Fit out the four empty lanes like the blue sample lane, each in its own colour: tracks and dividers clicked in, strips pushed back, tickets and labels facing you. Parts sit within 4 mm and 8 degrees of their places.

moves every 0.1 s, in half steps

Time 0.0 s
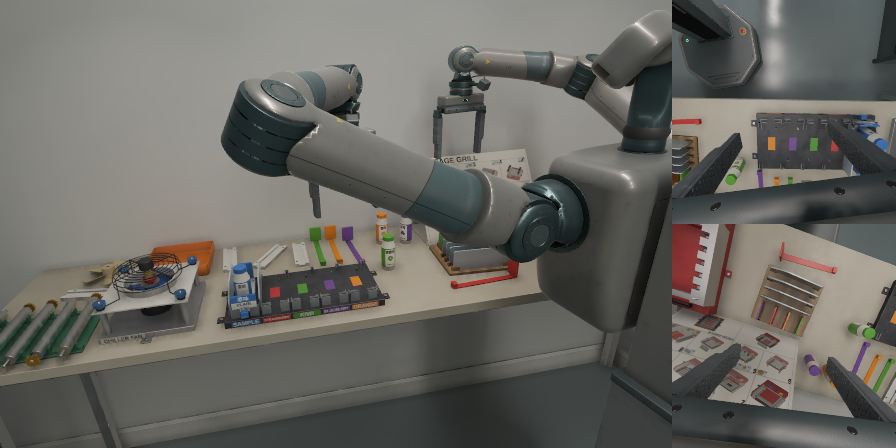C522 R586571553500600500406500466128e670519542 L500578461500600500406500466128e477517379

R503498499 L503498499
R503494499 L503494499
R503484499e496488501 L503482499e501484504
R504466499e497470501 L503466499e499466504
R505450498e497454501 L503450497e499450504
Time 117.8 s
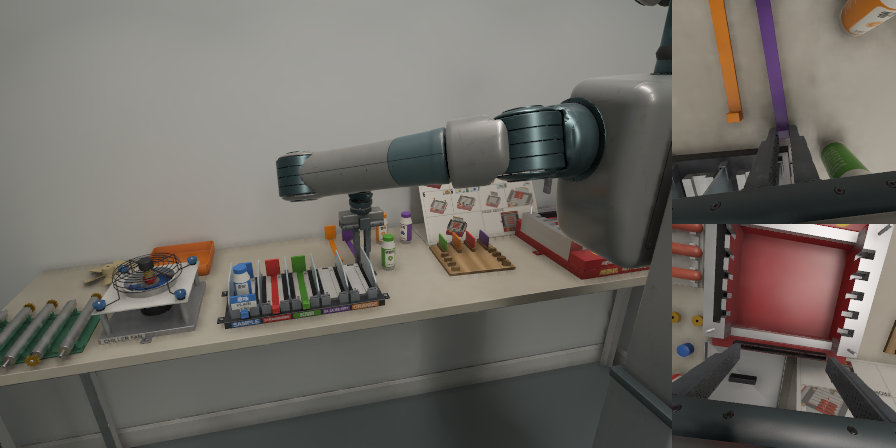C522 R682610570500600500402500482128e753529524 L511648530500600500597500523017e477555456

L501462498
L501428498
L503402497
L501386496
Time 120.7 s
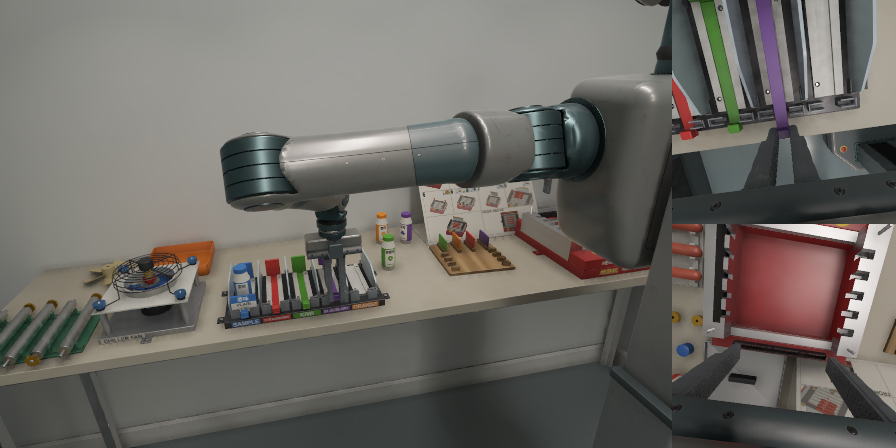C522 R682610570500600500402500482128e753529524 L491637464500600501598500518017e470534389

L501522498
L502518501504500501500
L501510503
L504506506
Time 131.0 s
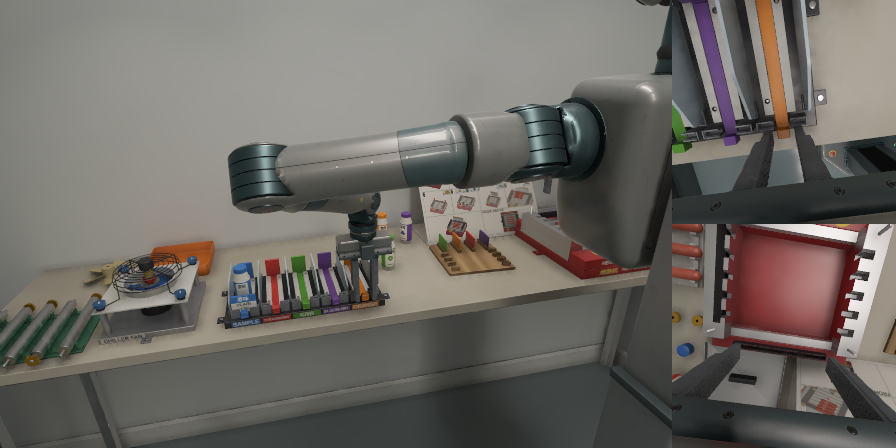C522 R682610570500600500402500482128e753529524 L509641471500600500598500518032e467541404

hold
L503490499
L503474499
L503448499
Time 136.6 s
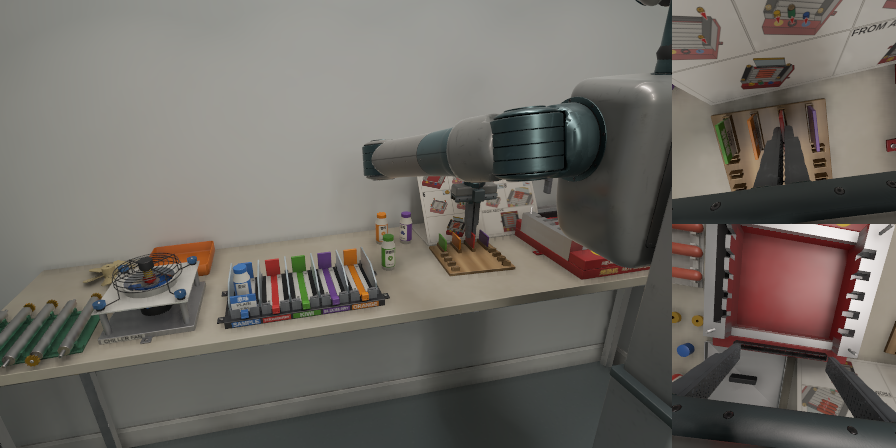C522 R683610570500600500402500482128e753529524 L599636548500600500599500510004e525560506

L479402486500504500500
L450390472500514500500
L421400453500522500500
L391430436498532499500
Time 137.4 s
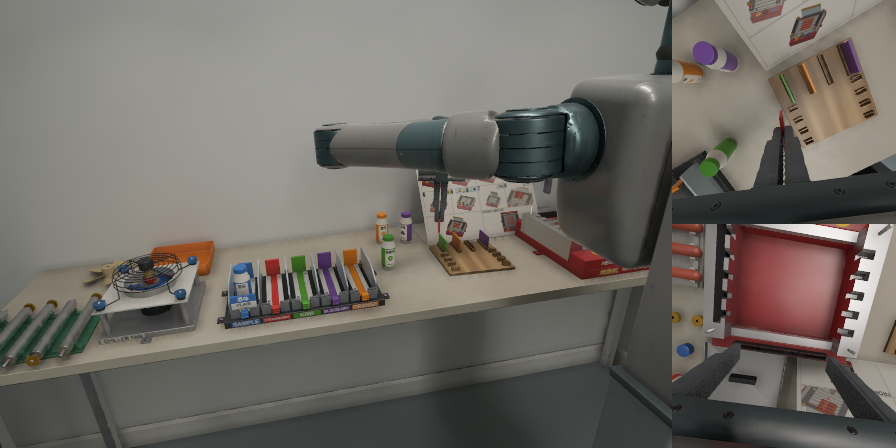C522 R683610570500600500402500482128e753529524 L566615530500600501597500478004e496545487

L361500419498540499500
L363498420500540500500
L363498420500540500500e420486360
L363498420499540502500e429480357
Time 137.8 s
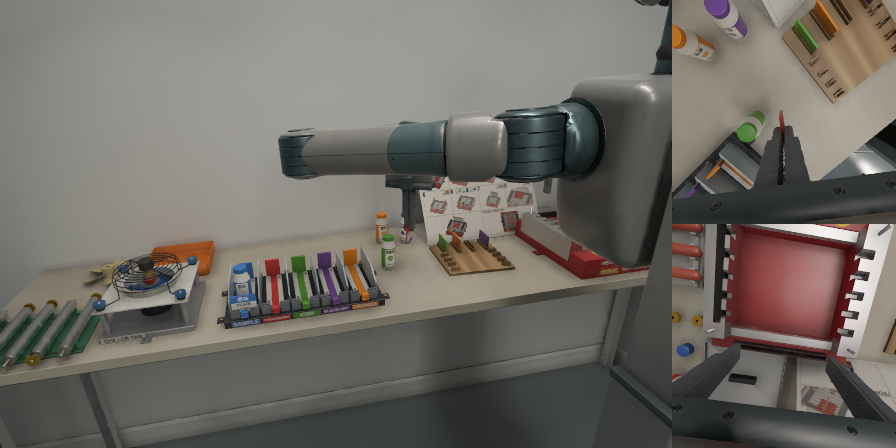C522 R682610570500600500402500482128e753529524 L545615518501600501590500457004e479544463

L363500420499540502500e441478354
L365500421499540502500
L363498420499540502500
L363498420498540499500
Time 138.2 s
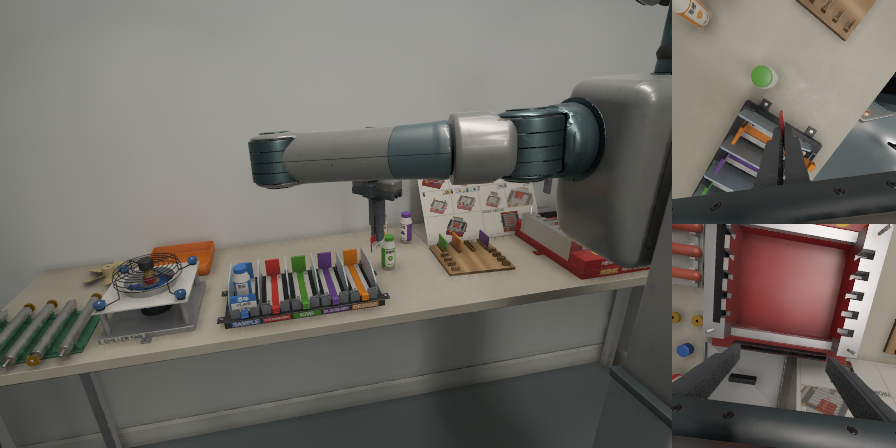C522 R682610570500600500402500482128e753529524 L517615502500600501575500434004e469540436

L363498420500542500500
L365498421499542502500
L365498421499542502500
L365498421499540502500
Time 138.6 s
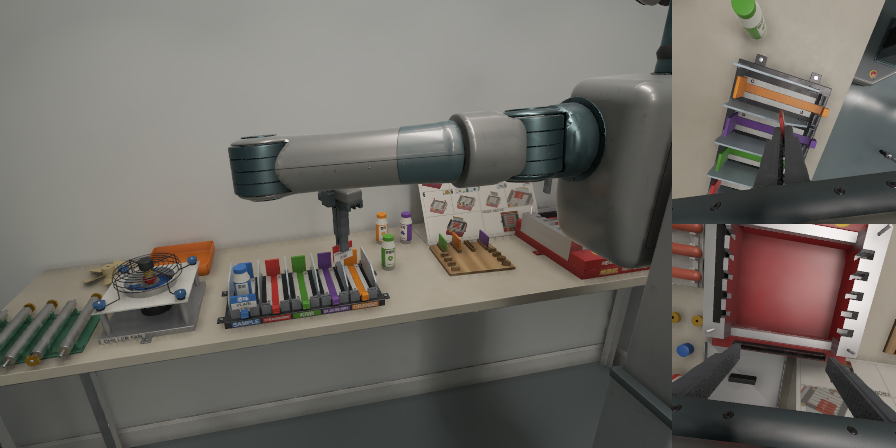C522 R682610570500600500402500482128e753529524 L493615488501600500557500418004e467538410

L364498423499540502500
L365498421499540502500
L366496421499540502500
L370496425499540502500e513492433
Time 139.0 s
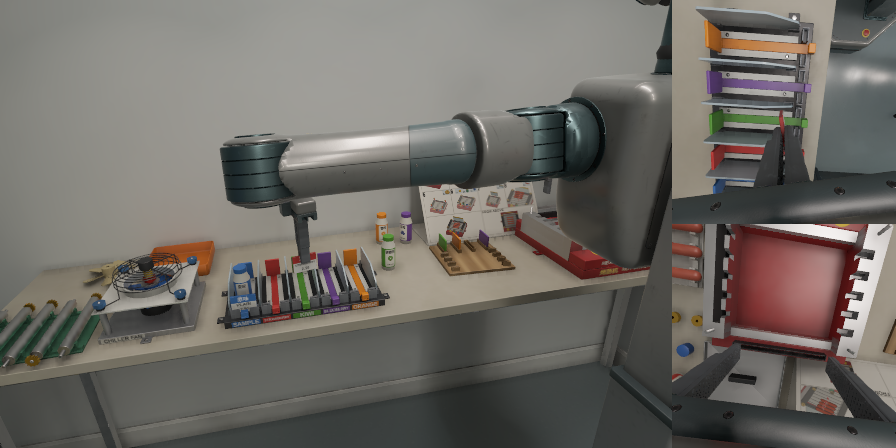C522 R682610570500600500402500482128e753529524 L469615475501600500535500406004e469534392

L378498430499538502500e510498446
L405512444499530502500
L435528460499520502500
L467552478499512502500
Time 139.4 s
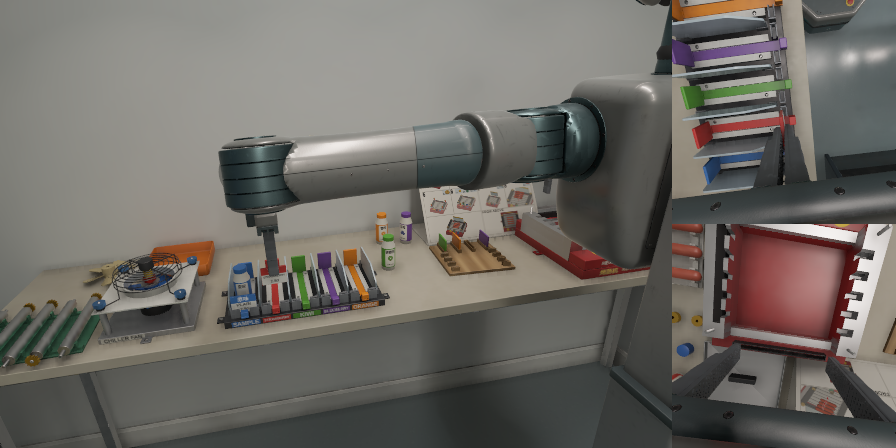C522 R682610570500600500402500482128e753529524 L453619466501600500519500402004e471534385

L486568491
L499564497
L503546499502500501500
L503524497
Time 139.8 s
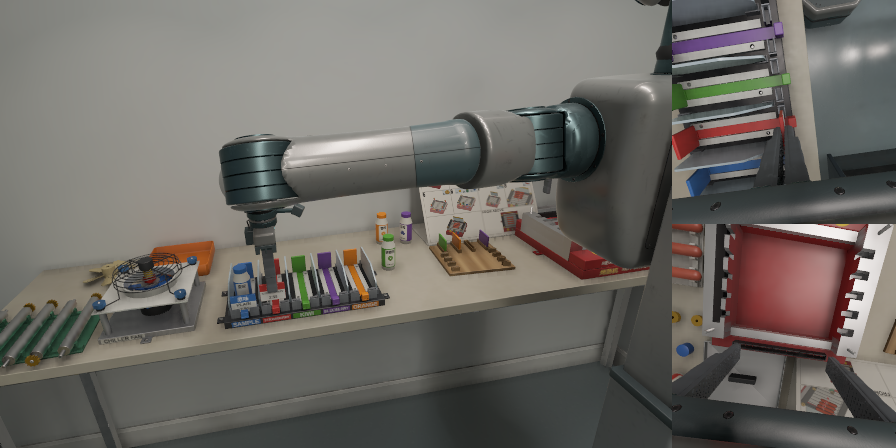C522 R682610570500600500402500482128e753529524 L452629465500600499518499402004e470534387

L503508497
hold
hold
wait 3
L506496500
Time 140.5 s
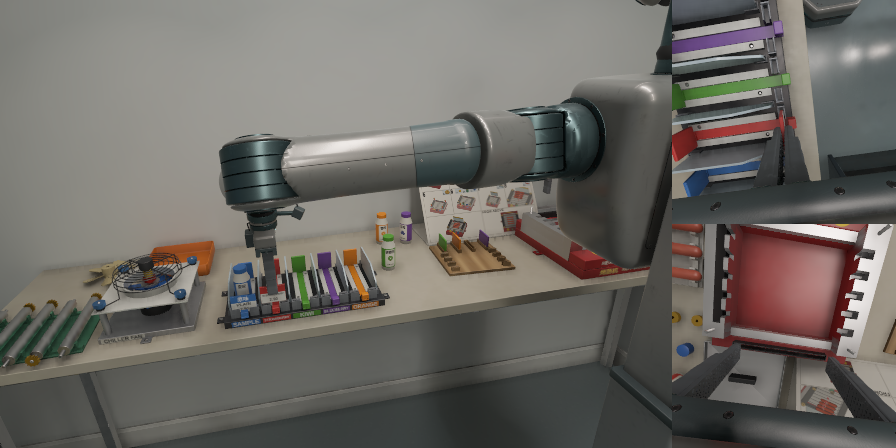C522 R682610570500600500402500482128e753529524 L452630465500600500518500402004e470534387

hold
L506496502
hold
hold
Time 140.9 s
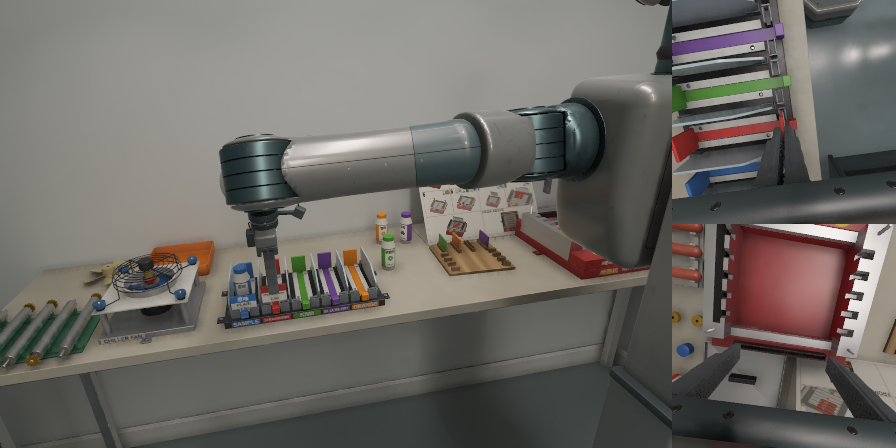C522 R682610570500600500402500482128e753529524 L452630466500600500518500402004e470534387

hold
L501500496
L501502496
L501508496
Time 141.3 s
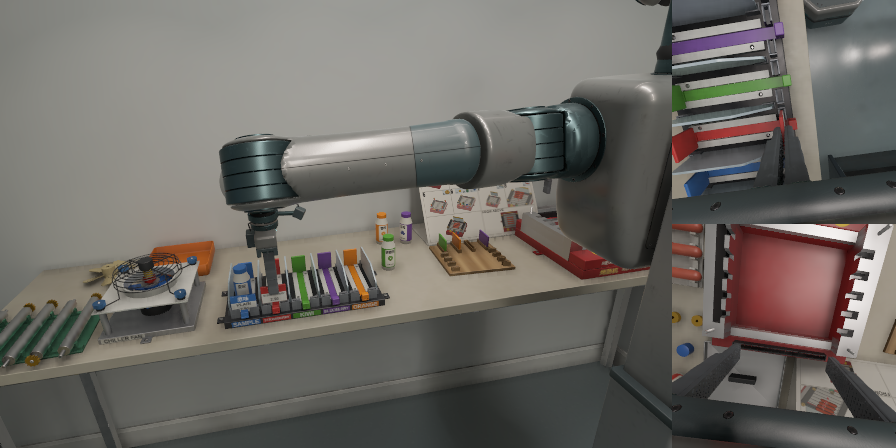C522 R682610570500600500402500482128e753529524 L452630465500600500518500402004e470534387

L501512498
L503514499
L503514499
L503512499
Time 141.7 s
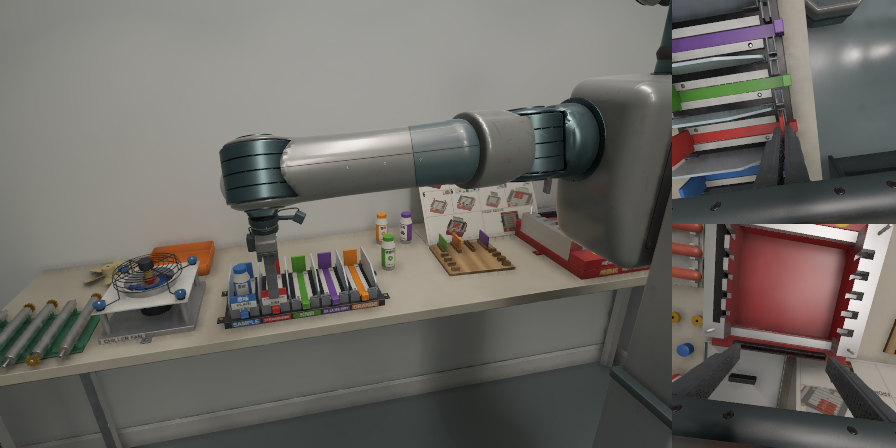C522 R682610570500600500402500482128e753529524 L452633466500600500518500402004e470534388

L503508499
hold
L503500497
hold
hold
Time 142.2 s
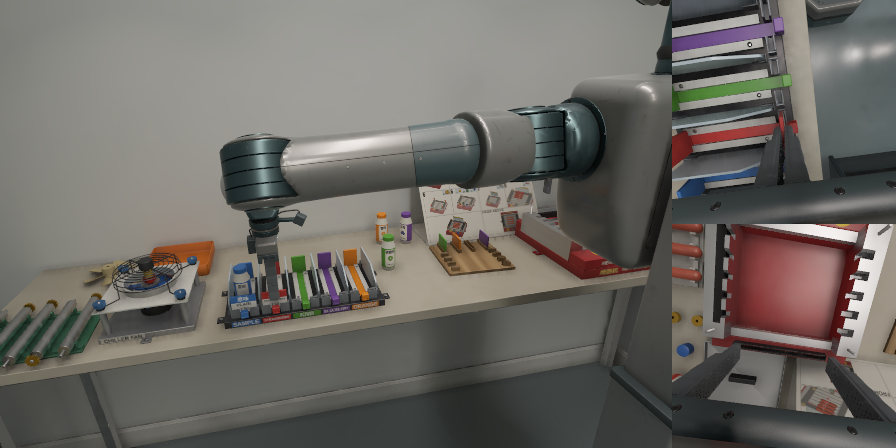C522 R682610570500600500402500482128e753529524 L452634465500600500518500402004e470535388

L501500498500500500516
hold
hold
L503498499
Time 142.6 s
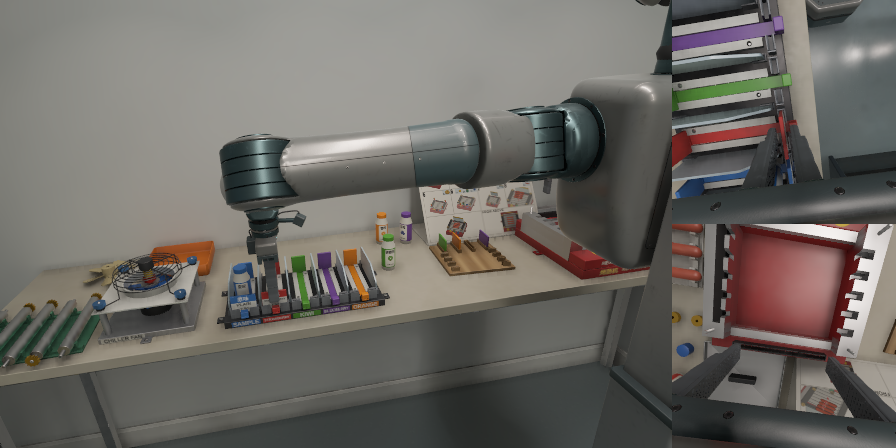C522 R682610570500600500402500482128e753529524 L452634465500600500518500402020e470535388

L503488499
L503470499
L508442501500498500500
L516412508500496500500
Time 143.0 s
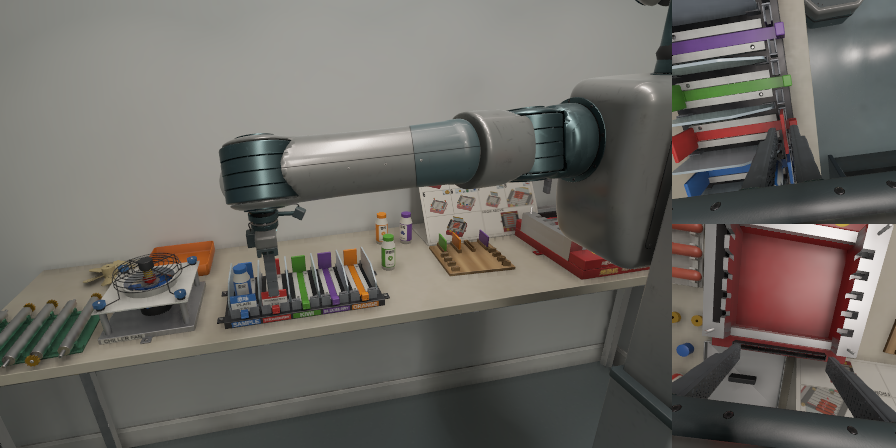C522 R682610570500600500402500482128e753529524 L452630466500600500518500402020e470534387

L541404523500488500500
L572420542500476500500
L601450563500466500500
L623476577498458499500
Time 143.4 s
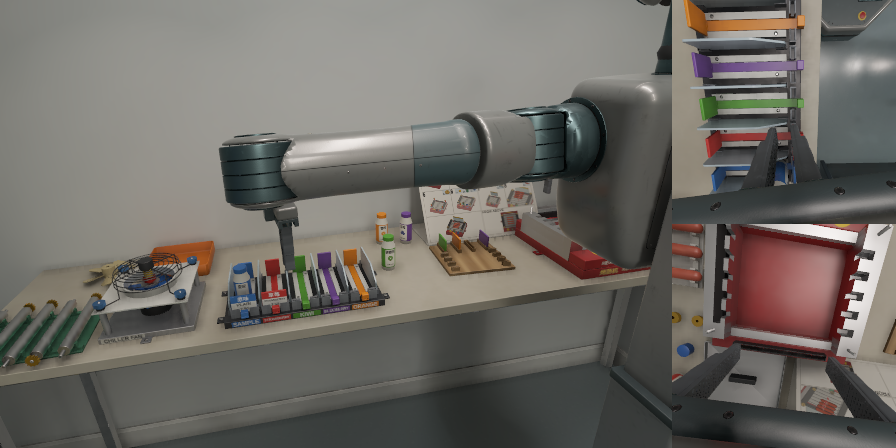C522 R682610570500600500402500482128e753529524 L465616474500600501533501406020e470533388

L634490583498454499500
L639496587500452500500
L641498588500452500500
L642498586501452498500e491518628
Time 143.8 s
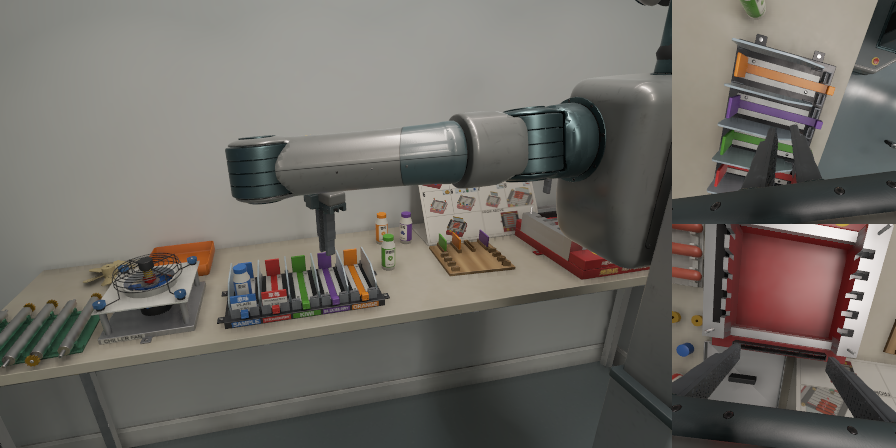C522 R682610570500600500402500482128e753529524 L489616489499600500558500419020e467537405

L642498586501450498500e499514637
L641496588503450499500
L641498588500450500500
L641498588500452500500
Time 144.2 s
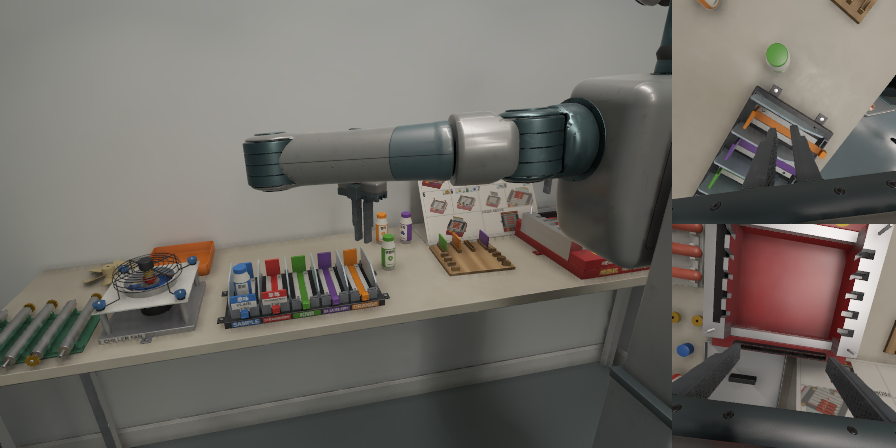C522 R682610570500600500402500482128e753529524 L511616503500600500577500437020e468540430

L639498587501452498500
L639500587501452498500e550514655
L639506587503450499500
L641518588502450501500
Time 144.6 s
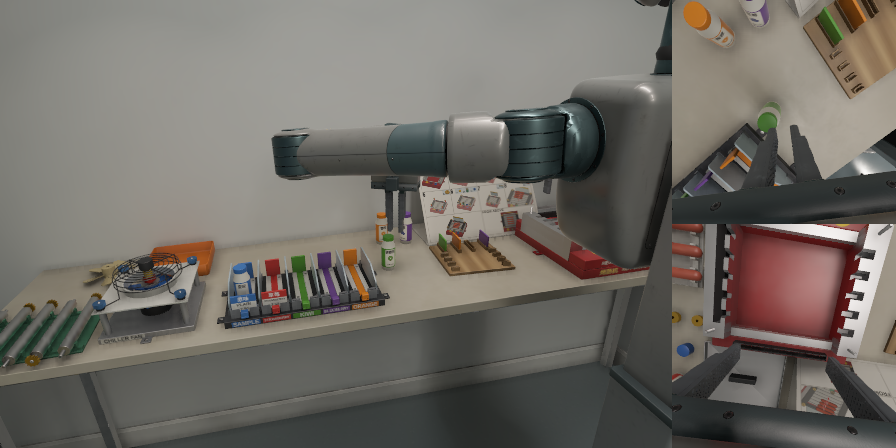C522 R682610570500600500402500482128e753529524 L538616521500600500594500465020e476543458

L639530587500452500500
L640540585500452500500
L636544584503452499500e604536627
L631546580503454499500
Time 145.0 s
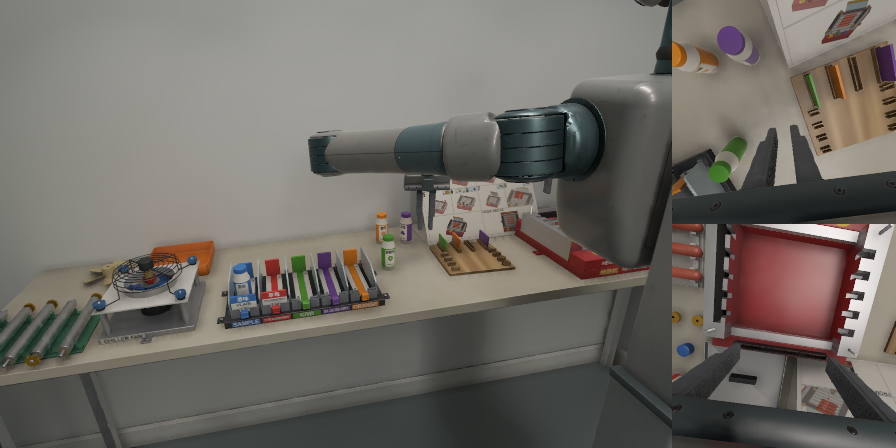C522 R683610570500600500402500482128e753529524 L562624536500600499600500494020e493549483

L612540569503462499500
L582530550503472499500
L547518529502482501500
L519508513
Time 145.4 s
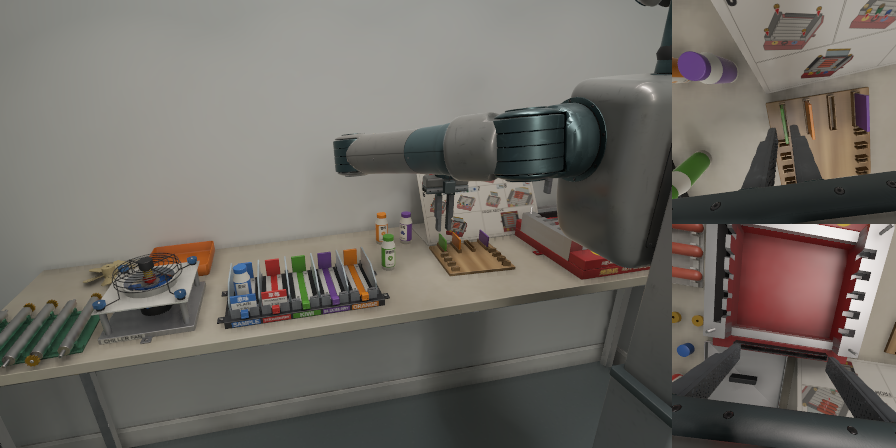C522 R683610570500600500402500482128e753529524 L576629545500600499599500511020e507553496

hold
hold
L499498497
hold
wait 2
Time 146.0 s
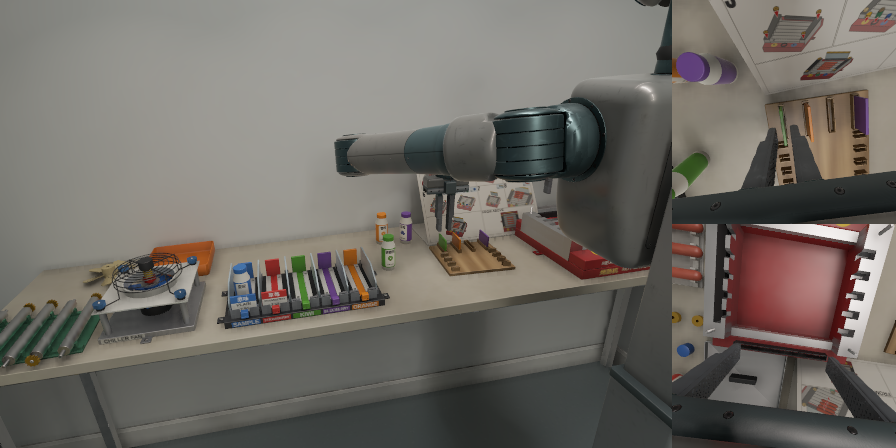C522 R683610570500600500402500482128e753529524 L576629545500600500599500511020e507554496

L498498495
hold
L497500497
hold
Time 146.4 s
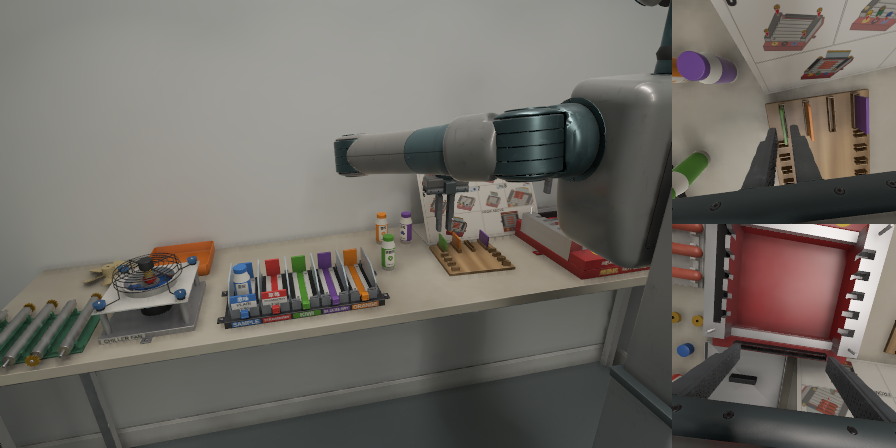C522 R683610570500600500402500482128e753529524 L576629545500600500599500511020e507554496

hold
L499498497
L499500497
L499510497
L501522498
L501536498
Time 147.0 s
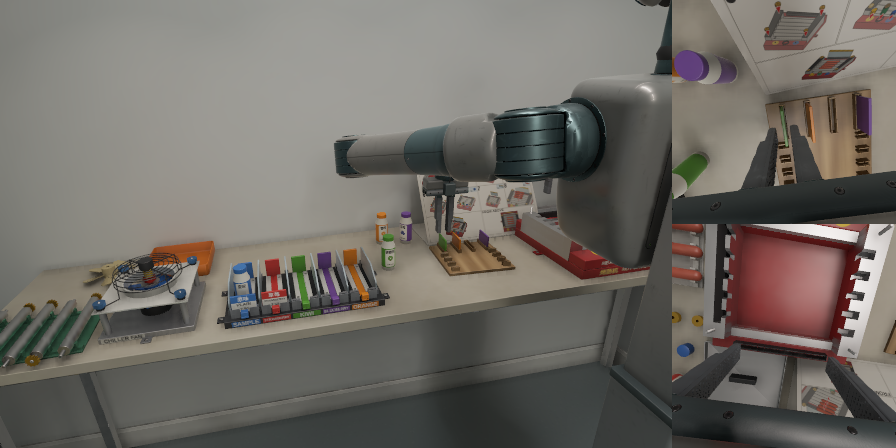C522 R683610570500600500402500482128e753529524 L576631545500600500599500511020e507555496

L501544498
L501542498
L499534497
L499520497
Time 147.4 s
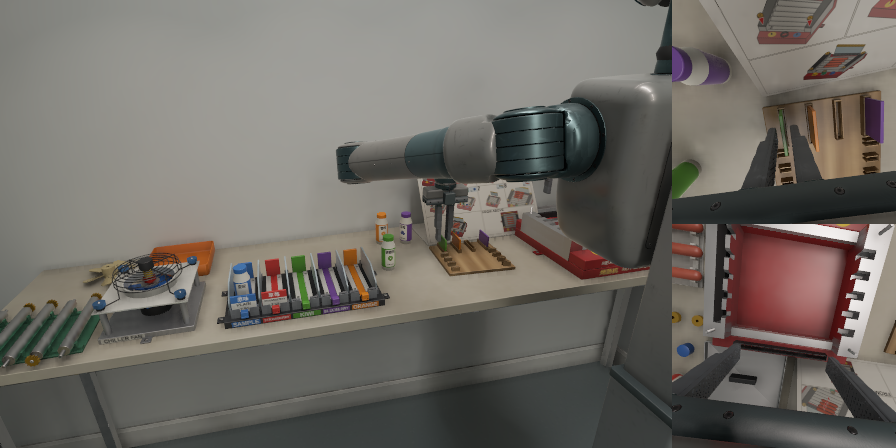C522 R683610570500600500402500482128e753529524 L576638545500600499599500511020e508559496

hold
hold
hold
L499498497501500498480
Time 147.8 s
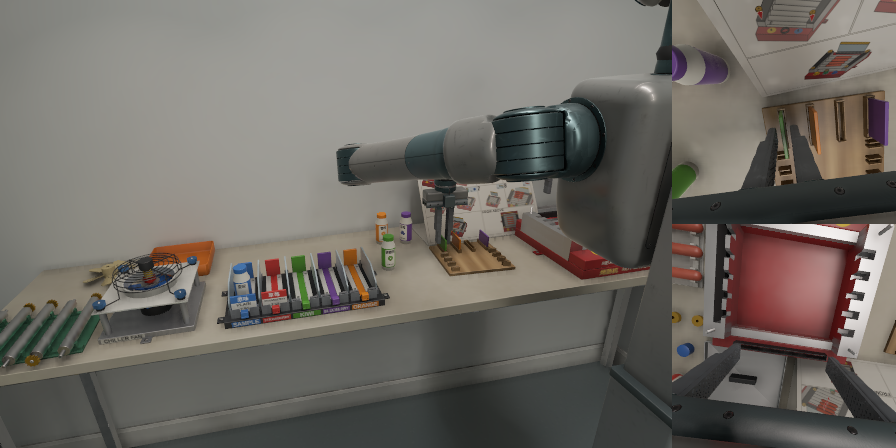C522 R683610570500600500402500482128e753529524 L576640545500600500599500511020e508560495

hold
hold
hold
hold
hold
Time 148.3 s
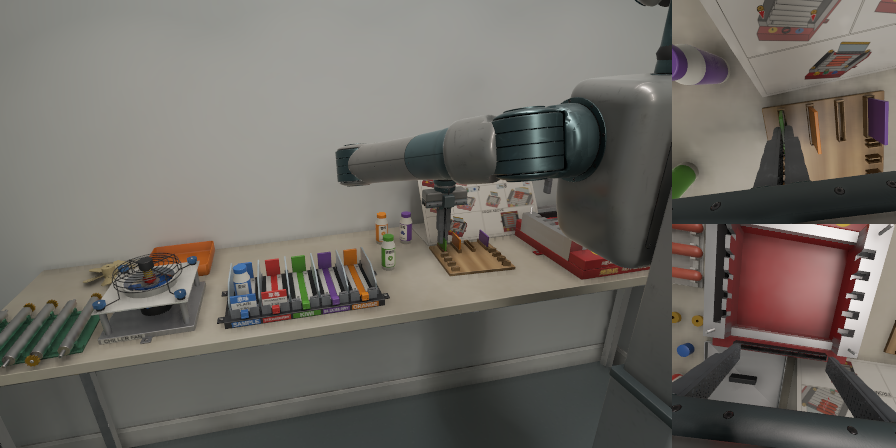C522 R683610570500600500402500482128e753529524 L576640545500600500599500511004e508560495

L501482498
L499460497
L492424493502502501500
L480400485500508500500
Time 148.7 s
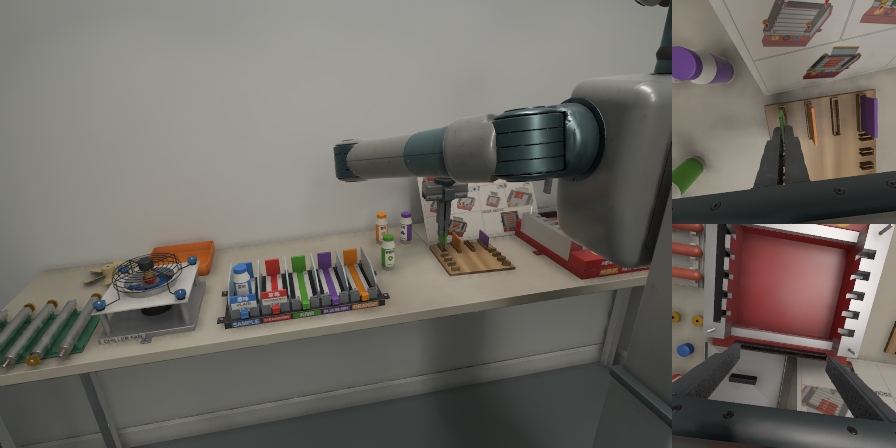C522 R683610570500600500402500482128e753529524 L575632545500600501599500510004e507557495

L453388465500520500500e454432473
L424398444498530499500
L396426423500542500500
L379458409498548499500
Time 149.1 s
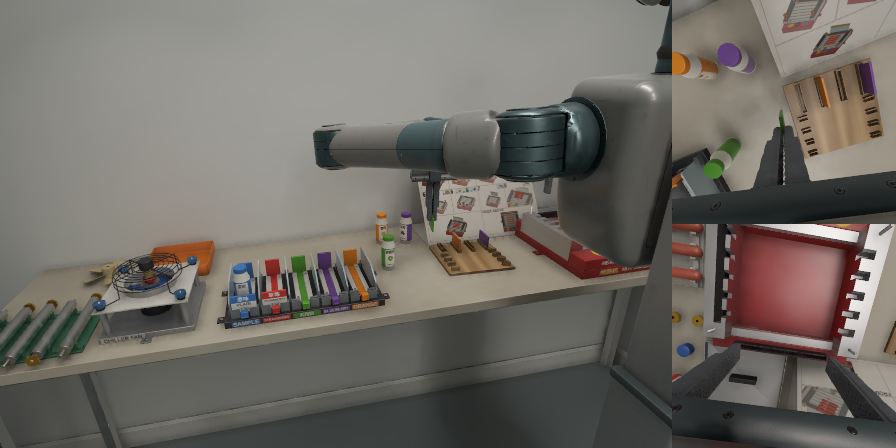C522 R683610570500600500402500482128e753529524 L562615535500600501600500491004e495546486

L371482404497552501500
L371494404497552501500
L371498404499552502500
L371498404500552500500e430480355
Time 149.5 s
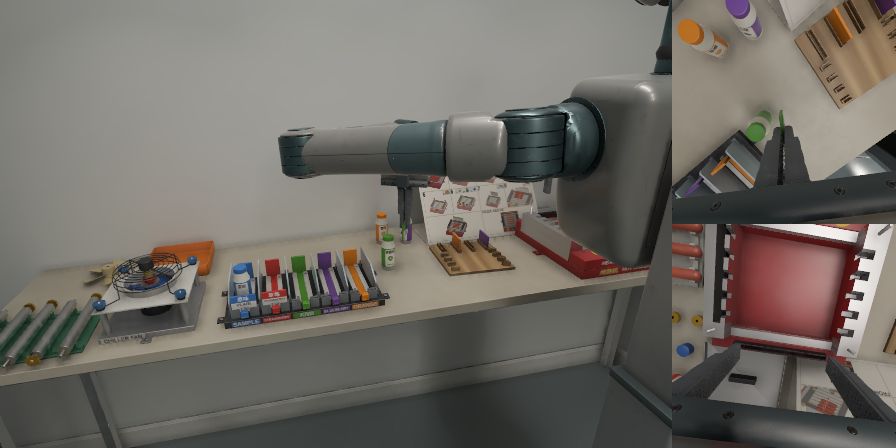C522 R682610570500600500402500482128e753529524 L539614519500600501592500460004e479543463

L371498404500554500500
L371498404500554500500
L373500403499554502500
L372498404499552502500
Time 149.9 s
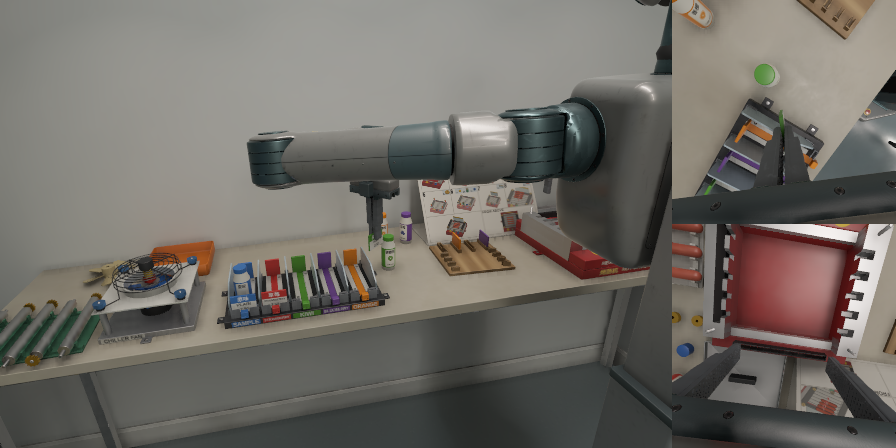C522 R682610570500600500402500482128e753529524 L516614502501600501574500433004e469540434

L372498404499552502500
L372498404499554502500
L372498404497554501500
L372498404499554502500
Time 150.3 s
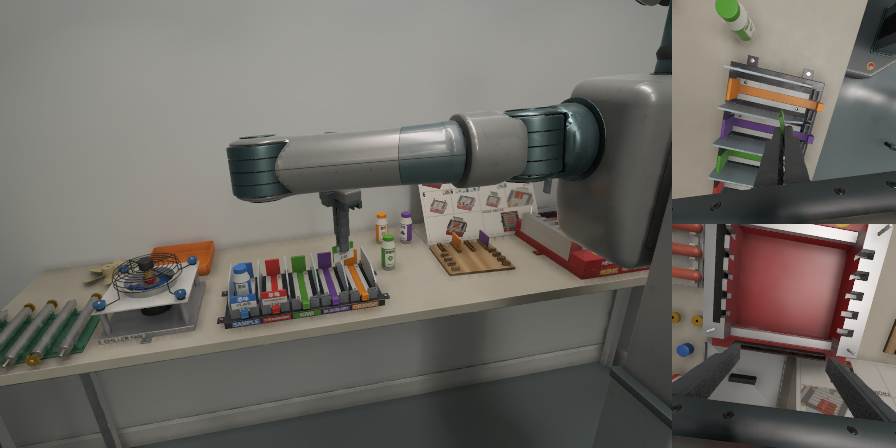C522 R682610570500600500402500482128e753529524 L493614485501600500549500413004e467537407

L376498408499552502500
L382500412499550502500
L407510427499540502500e515492427
L431526448499530502500e510498455
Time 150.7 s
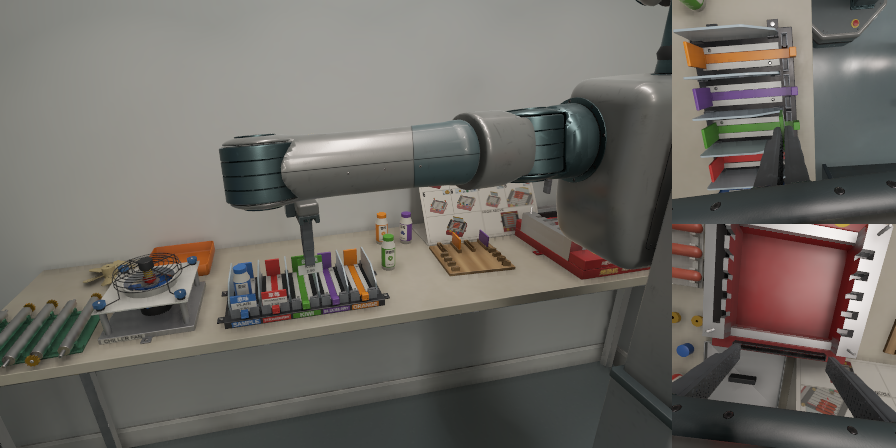C522 R682610570500600500402500482128e753529524 L474616471501600500523500403004e470534388

L462552470e502504484
L483570488500508500500
L498570495
L503554499
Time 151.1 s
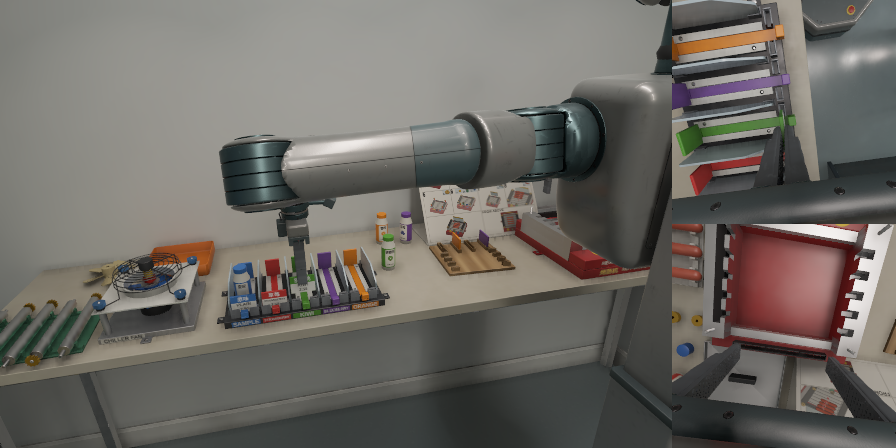C522 R682610570500600500402500482128e753529524 L470627469501600500518500402004e470534387

L503528499
hold
hold
hold
hold
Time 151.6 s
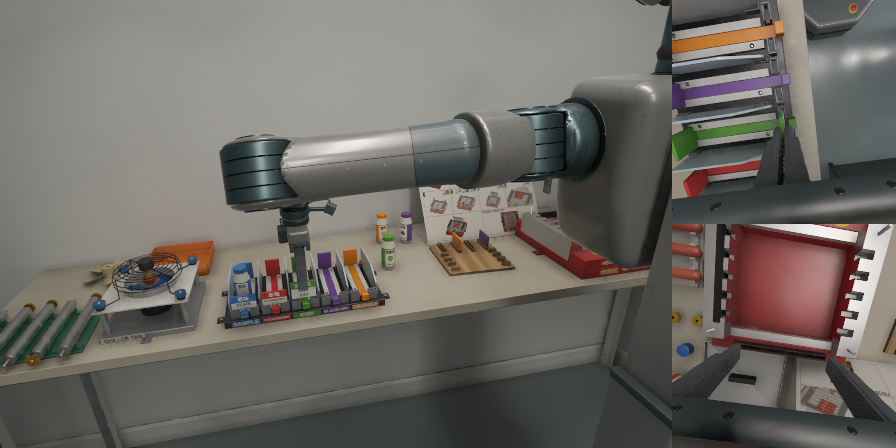C522 R682610570500600500402500482128e753529524 L470630469501600500518500402004e470535388

hold
hold
L504496499
L506496500
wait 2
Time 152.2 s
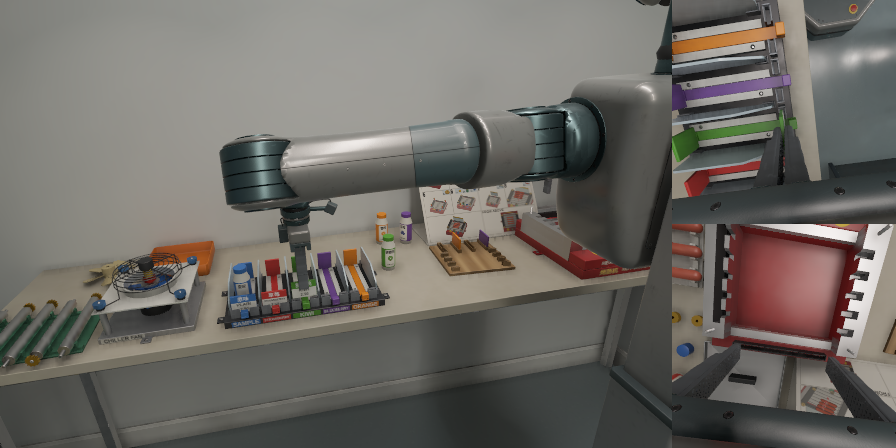C522 R682610570500600500402500482128e753529524 L471630469501600500518500402004e470535388

hold
L503500497
L503504497
L501508496
L501512498
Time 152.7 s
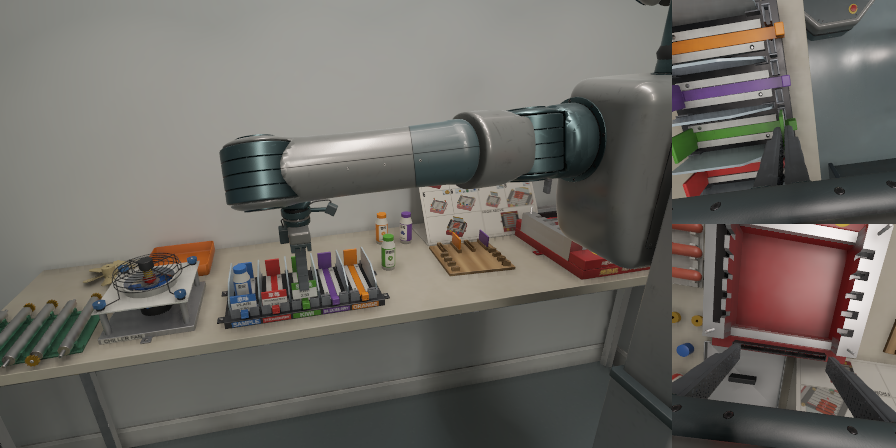C522 R682610570500600500402500482128e753529524 L471630469501600500518500402004e470535388

L501514498
L503514499
L503512499
L503510499
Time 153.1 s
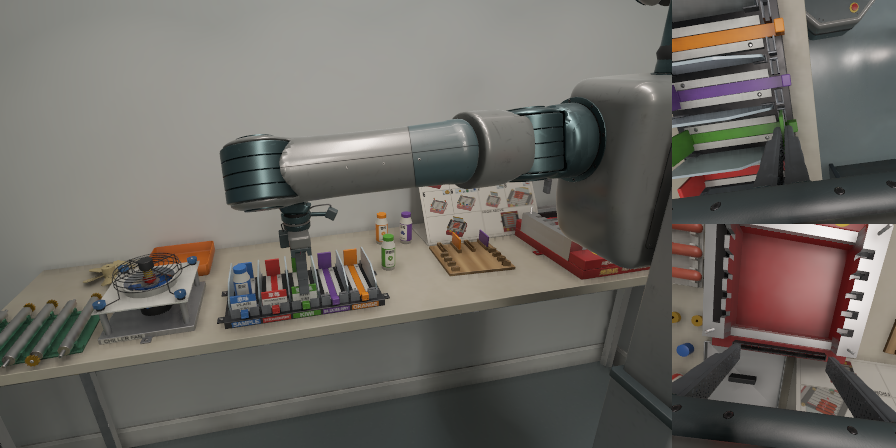C522 R682610570500600500402500482128e753529524 L471633469501600500518500402004e470535389

hold
hold
hold
L503500499498500499516
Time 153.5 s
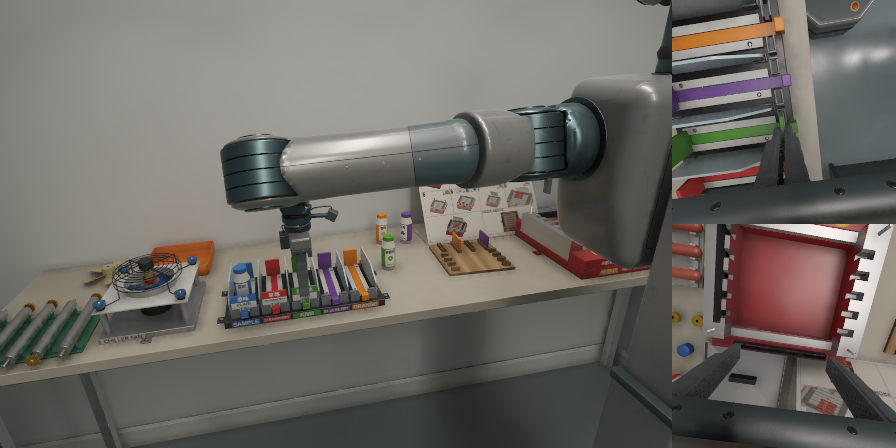C522 R682610570500600500402500482128e753529524 L471634469500600500518500402004e470535389

hold
hold
hold
hold
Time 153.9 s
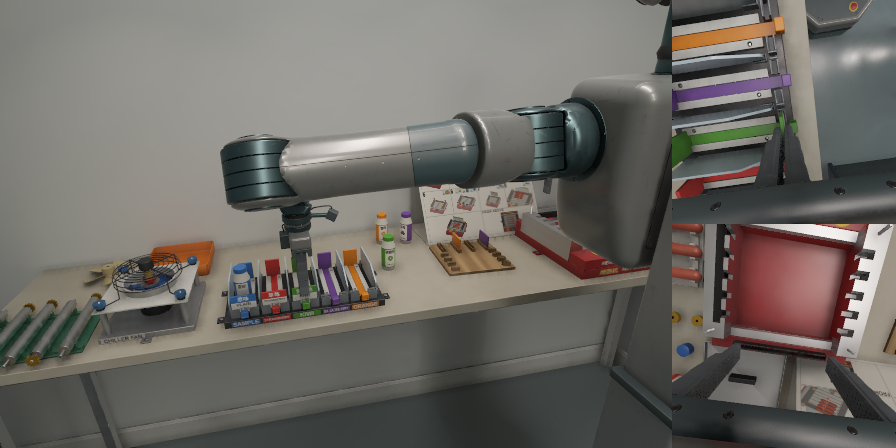C522 R682610570500600500402500482128e753529524 L471634469500600499518499402004e470535390

hold
hold
hold
L501490496
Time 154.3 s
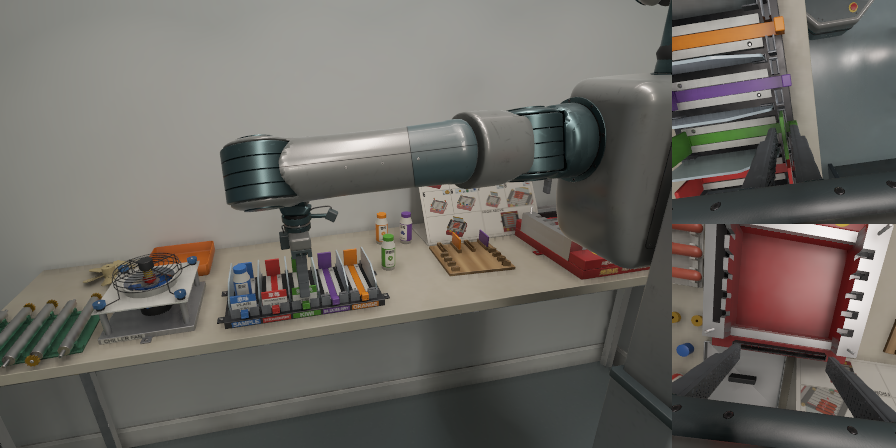C522 R682610570500600500402500482128e753529524 L471634469501600499518499402020e470535390

L501474498
L504454499
L508434503
L524436510502494501500
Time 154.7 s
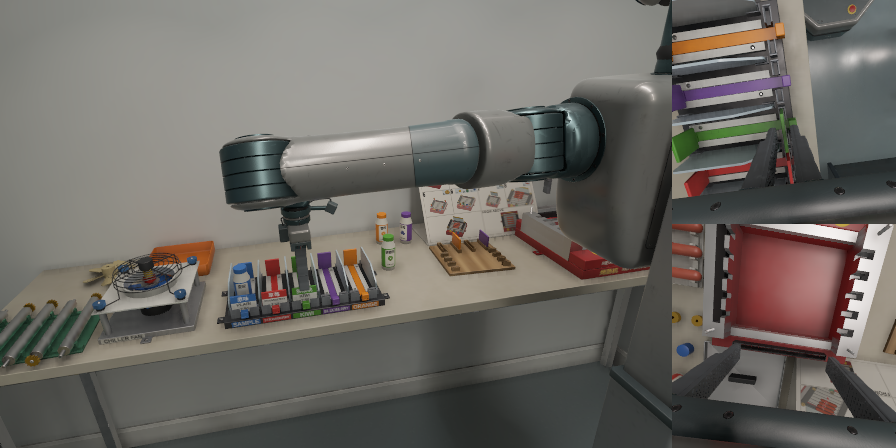C522 R682610570500600500402500482128e753529524 L471628469501600499518499402020e470534388

L548454525500486500500
L580476543500476500500
L608492561500468500500
L626498570500462500500
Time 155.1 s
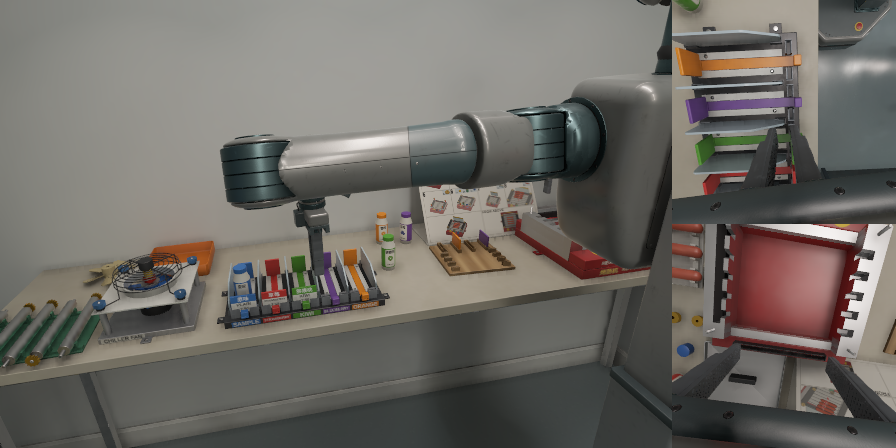C522 R682610570500600500402500482128e753529524 L483622476500600500530500405020e469535394

L635500575500458500500
L637502575500458500500
L637504574500458500500e497524641
L637506575501458498500e507522649
